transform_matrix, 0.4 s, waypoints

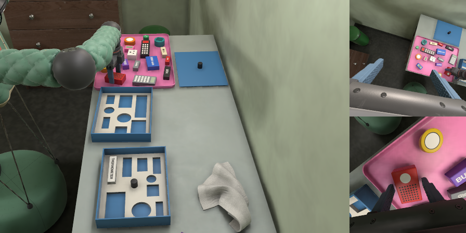R 610 -56 30, 0 0 -100, 40 92 0, 64. L 583 386 478, 43 0 -90, 0 -100 0, 110. Base. Camera 659 -1447 966, 12 75 -65, 99 -14 2
right matrix: -0.915 0.403 0.000 0.610 0.403 0.915 -0.001 -0.056 -0.001 -0.001 -1.000 0.030; gripper: 0.064
left matrix: 0.902 0.000 0.433 0.583 0.000 -1.000 0.001 0.386 0.433 -0.001 -0.902 0.478; gripper: 0.110
base: 0.000 0.000 0.000

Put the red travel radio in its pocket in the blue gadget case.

right matrix: -0.915 0.403 -0.001 0.611 0.403 0.915 -0.002 -0.056 0.000 -0.003 -1.000 0.030; gripper: 0.016
left matrix: 0.902 0.000 0.432 0.584 0.000 -1.000 0.001 0.386 0.432 -0.001 -0.902 0.478
